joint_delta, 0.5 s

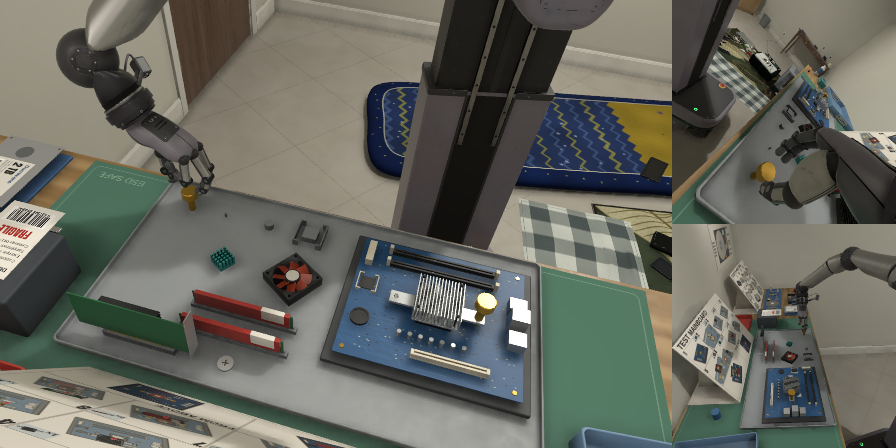R joints 132 77 -15 55 -3 -75 -137, 286 -538 861, -1 0 -100, 34 94 0, 34, tips 12 16 105, 20 63 105, 6 63 105, -8 34 55. Torso joints 817. Base. Camera 832 -347 1361, -69 4 -73, 0 100 6

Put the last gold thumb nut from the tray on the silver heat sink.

R392510599482502511489500t500500500i500500500r500500500 B500500500
